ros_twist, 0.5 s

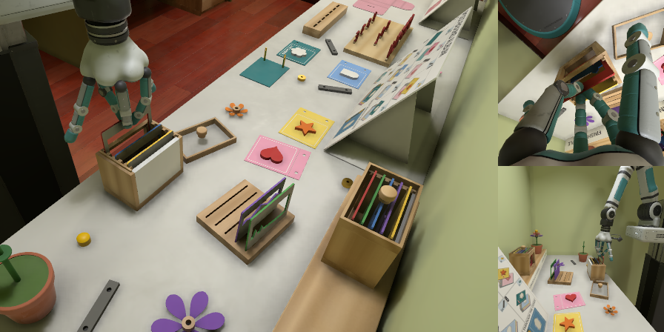R 366 139 151, 6 1 -100, 97 22 7, 1, tips 0 -7 146, 97 -31 142, 6 7 148, -6 7 148, -95 -31 143. Camera 879 -114 593, -46 54 -70, 69 71 10

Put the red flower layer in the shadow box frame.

twist: {linear: {x: 0.001, y: -0.001, z: -0.058}, angular: {x: 0.00, y: 0.00, z: 0.00}}
gripper: {position: 0.000}
thumb: {thumb_x: -0.002, thumb_y: -0.001, thumb_z: 0.001}
index: {index_x: 0.000, index_y: 0.000, index_z: 0.000}
middle: {middle_x: -0.002, middle_y: 0.000, middle_z: -0.001}
ring: {ring_x: 0.000, ring_y: 0.000, ring_z: 0.000}
little: {little_x: 0.000, little_y: 0.000, little_z: 0.000}
